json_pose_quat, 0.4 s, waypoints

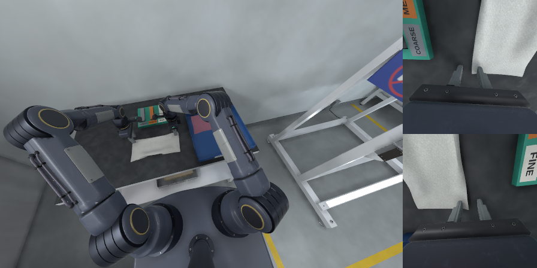R 556 70 778, -4 0 -100, 100 6 -4, 34. L 542 323 779, -3 0 -100, -100 -5 3, 34. Base. Camera 44 -10 1474, 55 -9 -83, -17 -99 0
{"right": {"position": [0.556, 0.070, 0.778], "rotation": [0.012, -0.685, -0.728, 0.014], "gripper": 0.034}, "left": {"position": [0.542, 0.323, 0.779], "rotation": [0.011, 0.726, -0.687, -0.012], "gripper": 0.034}, "base": [0.000, 0.000, 0.000]}

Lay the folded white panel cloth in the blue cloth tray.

{"right": {"position": [0.557, 0.068, 0.778], "rotation": [0.008, -0.684, -0.729, 0.009]}, "left": {"position": [0.542, 0.321, 0.778], "rotation": [0.010, 0.727, -0.686, -0.010]}, "base": [0.000, 0.000, -0.001]}
